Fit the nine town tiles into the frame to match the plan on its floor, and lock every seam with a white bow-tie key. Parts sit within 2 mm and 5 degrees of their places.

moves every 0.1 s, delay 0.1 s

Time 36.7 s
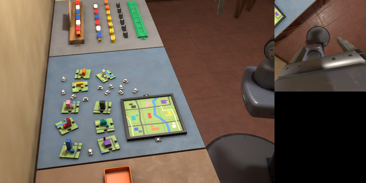C540 R586652570500600500513500599110e652582519

hold
R500497500
R500490500e500491500
R500482500e500482500
R500477501e500478500
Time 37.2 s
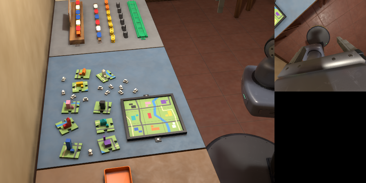C540 R586648570500600500513500599110e653581519

R500475501e500479500
R500476500e500479500
R500480500e500479500
R500484500e500479500
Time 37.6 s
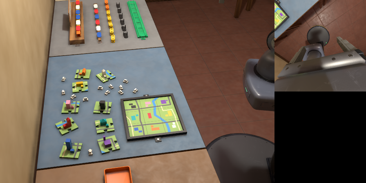C540 R586638570500600500513500599110e653572519

Re499485500
hold
hold
hold
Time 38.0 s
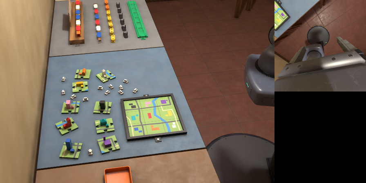C540 R586635570500600500513500599110e652565519

hold
hold
B505499505
B514497515
R499500501 B526494527
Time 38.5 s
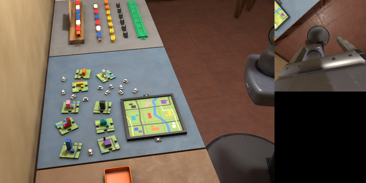C540 R586635570500600500512500599110e652566520

B538492539
B547490548
B555489556
B560489562
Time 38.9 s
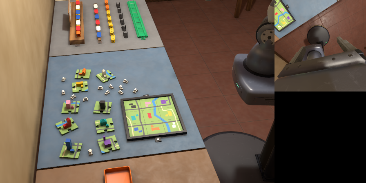C540 R566635566500600500501500600110e638566523

B562489564
B563489565
B561489563
B555490558
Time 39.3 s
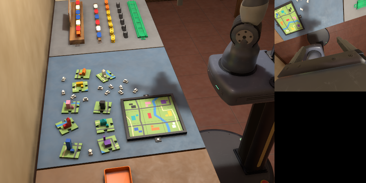C540 R533635555500600500482500598110e611566526

B549491551
B540492542
B529494531
B517496519
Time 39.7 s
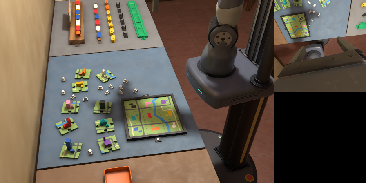C540 R507635540501600501467500594110e590566525

B507498508
hold
hold
hold
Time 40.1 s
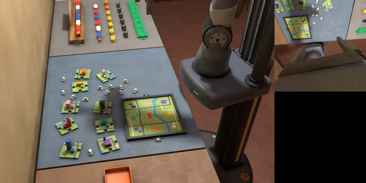C540 R503635537500600501463500593110e586566524

hold
R495508495
R488517489499499500500
R477524479499498500500
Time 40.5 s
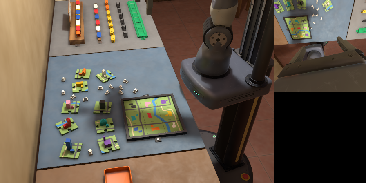C540 R503636536500600501463500593110e585566524

R469527471500497500460
R464530466500497500460
R461533463500497500460
R461534463500496501500
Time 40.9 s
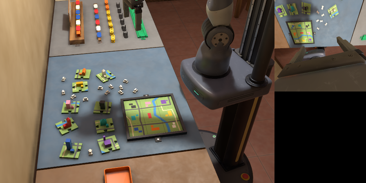C540 R490648524501600500460500592110e570565525

R461536463499496501500
R461536463499497501460
R461536464499497501460
R461537463499497500460
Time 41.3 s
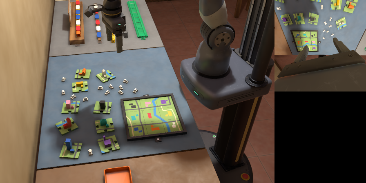C540 R473664508501600500455500589082e548570521

R461537463500496500460
R461537463500496501461
R461536464499497501500
R460536463499497501500
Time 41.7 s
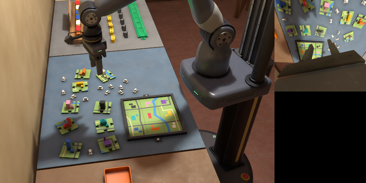C540 R456680491501600501450500587046e527581511

R460536463500496501500
R461535463500496501500
R463533465499497501500
R468531470499497501500
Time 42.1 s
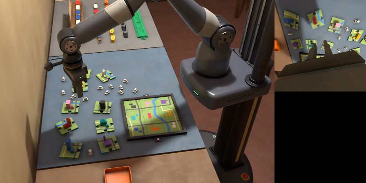C540 R439696474501600501446500584025e509600500

R475528478
R485523488
R494518495
R499510499
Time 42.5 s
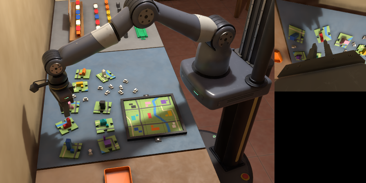C540 R428709464501600500443500582025e500619494

hold
hold
R500498501500499500500
hold
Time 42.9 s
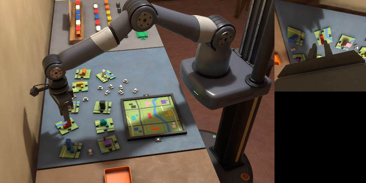C540 R428712463500600500443500582025e499620493

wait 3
R501499501
R502499501
R502498501
hold
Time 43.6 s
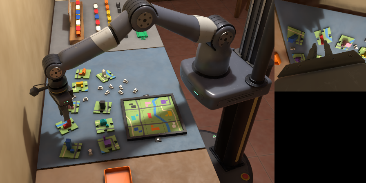C540 R428712463501600500443500582025e499620493

hold
hold
R500502503
R500505505
R500510506500501500500
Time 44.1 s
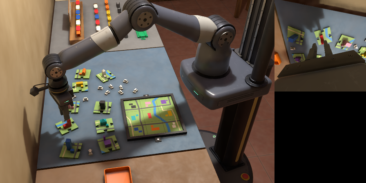C540 R428712464501600500443500582025e499620493

R500516505
R500523503
R500527501
R500522501
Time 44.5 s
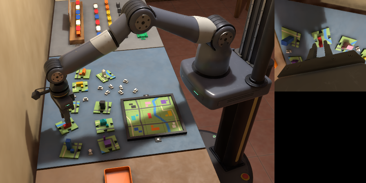C540 R427719465501600500443500582025e498624494

R501515501
R501507501
hold
hold
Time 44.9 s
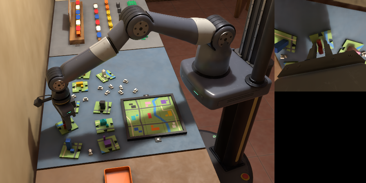C540 R427727466501600500443500582025e496628493

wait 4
R501499501500500500475
hold
hold
hold
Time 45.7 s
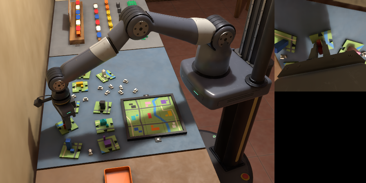C540 R427727466501600500443500582013e496628493

hold
hold
R505494501499503501500
R512485502499508501500
R525477505500517500500
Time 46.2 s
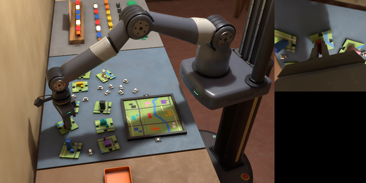C540 R428726466500600500445500583012e497626493

R540474508500528499500
R551475511500536499500
R557480512500539499500
R560488512500541499500
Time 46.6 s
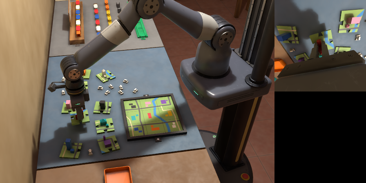C540 R444716469500600499481501598012e506607495

R560495512501541499500
R560500512501542499500
R560504512500542499500
R559506512500541499500
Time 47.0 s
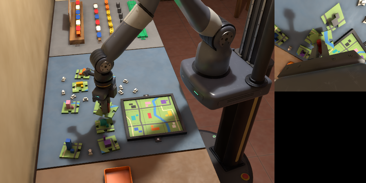C540 R470713474500600500542500591012e520591498

R559508512500541499500
R557509512500540500500
R554509511500538500500
R545508509500532499500
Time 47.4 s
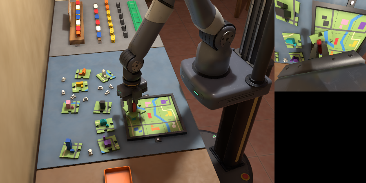C540 R495717479500600500587500550012e529583498

R529507506500521499500
R515505504500511499500
R505502502
hold
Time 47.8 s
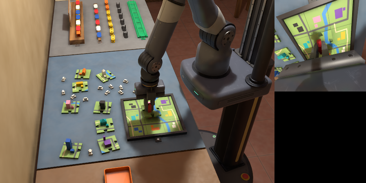C540 R509720482500600500599500517012e533582497

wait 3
R500500500
hold
R500500501
hold
hold
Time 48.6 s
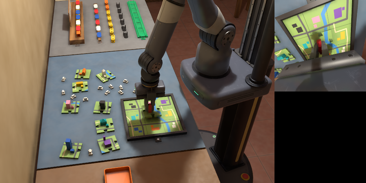C540 R509721482501600500599500517012e532582497

hold
R501502499
R501504498
R501504498500501500500
R501504498
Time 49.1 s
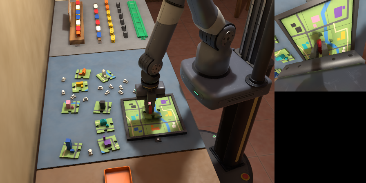C540 R509722481501600500599499517012e531583496

R501504499
R501504500
R501505501
R500505501
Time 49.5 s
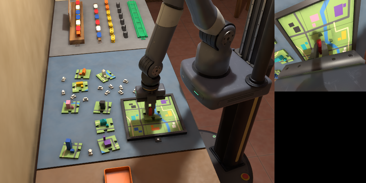C540 R510724480501600500599499516012e530584494

hold
R500501500
hold
hold
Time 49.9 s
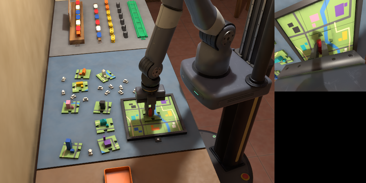C540 R509725480500600500599500516012e529585494

R500500501500500500500
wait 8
R500500501500500500510
hold
hold
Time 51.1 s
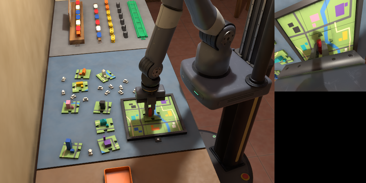C540 R509725480500600500599500516017e529585494

hold
R501496500
R501486500
R501477501
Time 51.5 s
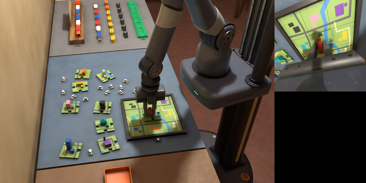C540 R509724480500600500599500516022e530585494

R501472501
R499473500
R493479499
R484486497500499500500
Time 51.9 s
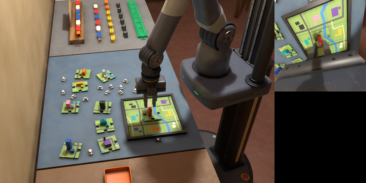C540 R509712480500600500599500516022e538578500

R471494494500498500500
R460500491500498500516
R453505490500498500500
R451507489500498500500
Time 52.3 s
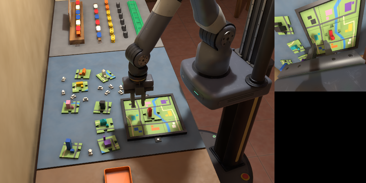C540 R495710477500600500598500518032e535579500

R452509489500498500500
R453510490500498500500
R455510491500498501500
R461510491500498501500
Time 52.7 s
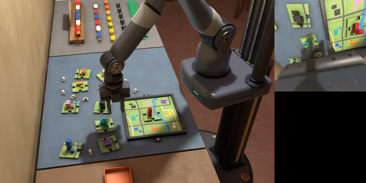C540 R473715472501600500598499521038e522589497

R473509494
R485506497499499501500
R494502499
hold
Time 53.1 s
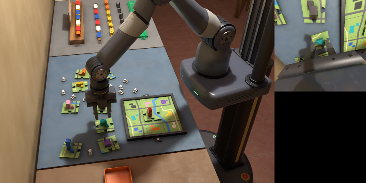C540 R463718469500600500597500523038e514597495

R501500501500500500500
hold
hold
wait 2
R501505501
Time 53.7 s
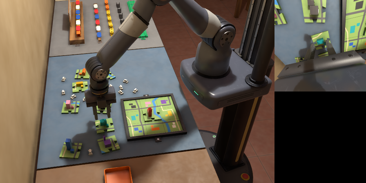C540 R463718469500600500597500523038e514598494

R501511500
R501515500
R501515501
R501513501
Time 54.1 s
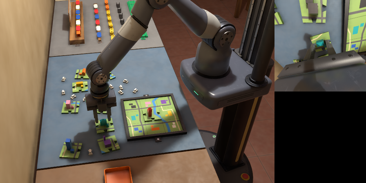C540 R463724469500600500597500523038e512600493

R500508501
R500503501
hold
hold
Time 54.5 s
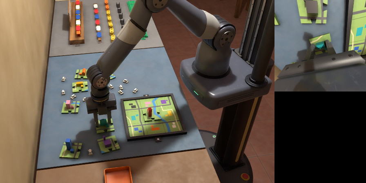C540 R463727469500600500597500523038e511603493

R501499500
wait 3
R501499501500500500462
hold
hold
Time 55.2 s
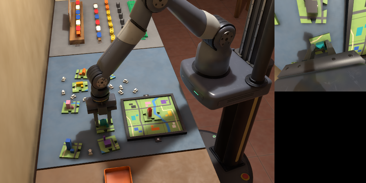C540 R463727469500600500597500523033e511603493

hold
hold
hold
R501497501
R502493501500498500500
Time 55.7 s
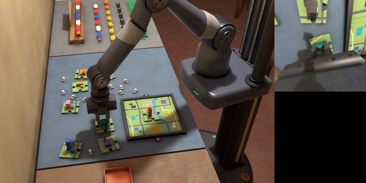C540 R463727469500600500597500523024e511603493

R506489502500492500500
R513487504500483500500
R519488506500473500500
R524489508500465500500
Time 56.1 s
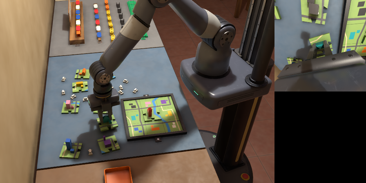C540 R466722470500600500591500541024e513599494

R528491509500461500500
R529494509500461500500
R528497508500460500500
R528498508500459500500
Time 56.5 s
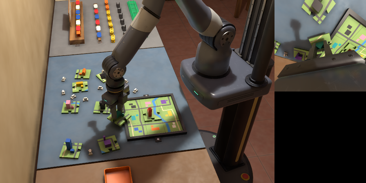C540 R478719473500600500553500585024e520592495

R528500508500460500500
R526502508500463500500
R521504507500470499500
R515506505500479499500
